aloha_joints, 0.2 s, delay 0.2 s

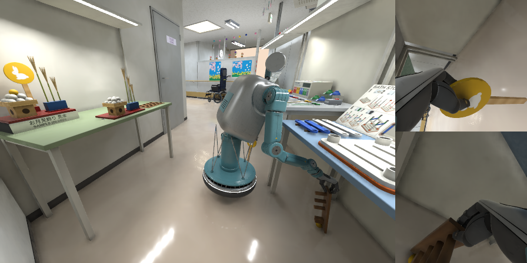R joints 19 14 -4 79 -31 -32 61, 557 -365 331, 21 -9 -97, 85 -47 23, 6, tips 14 34 124, 22 54 125, 4 56 125. L joints -2 27 -24 102 -38 -73 68, 338 381 337, -22 43 -88, -87 -49 -2, 4, tips 15 -35 125, 21 -54 126, 4 -55 126. Torso joints 19. Base. Camera -285 -1075 1036, 1 93 -37, 100 -1 -1
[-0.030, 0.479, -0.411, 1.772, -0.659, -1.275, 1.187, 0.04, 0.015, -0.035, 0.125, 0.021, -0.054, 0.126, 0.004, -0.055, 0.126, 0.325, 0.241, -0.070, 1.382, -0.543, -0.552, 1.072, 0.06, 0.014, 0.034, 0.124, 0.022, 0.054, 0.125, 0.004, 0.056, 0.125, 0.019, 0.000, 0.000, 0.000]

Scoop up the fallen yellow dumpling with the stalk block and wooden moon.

[-0.030, 0.479, -0.411, 1.772, -0.659, -1.276, 1.187, 0.00, 0.015, -0.051, 0.119, 0.021, -0.044, 0.123, 0.004, -0.049, 0.123, 0.275, 0.277, -0.103, 1.487, -0.422, -0.656, 1.009, 0.00, 0.019, 0.061, 0.113, 0.019, 0.032, 0.114, 0.004, 0.046, 0.120, 0.019, 0.000, 0.000, 0.000]
